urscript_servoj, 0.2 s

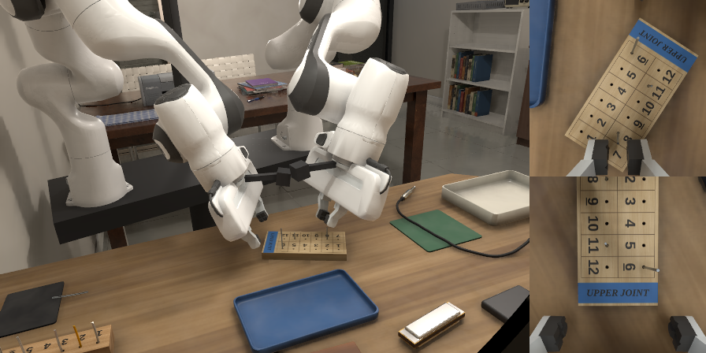R joints -9 33 28 122 11 8 -51, 661 -145 46, 26 35 -90, 80 -60 0, 80. L joints 6 56 30 76 2 43 -74, 729 -37 64, -3 -46 -89, -100 7 0, 14. Camera 1259 -428 421, -82 42 -38, 48 87 -7
servoj([-0.1590, 0.5816, 0.4959, 2.1266, 0.1902, 0.1380, -0.8909]) # right
rq_move(0) # right
servoj([0.0963, 0.9737, 0.5222, 1.3252, 0.0358, 0.7575, -1.2902]) # left
rq_move(210) # left

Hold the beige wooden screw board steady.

servoj([-0.1588, 0.5832, 0.4954, 2.1275, 0.1907, 0.1338, -0.8902]) # right
servoj([0.0980, 0.9762, 0.5221, 1.3221, 0.0361, 0.7574, -1.2895]) # left
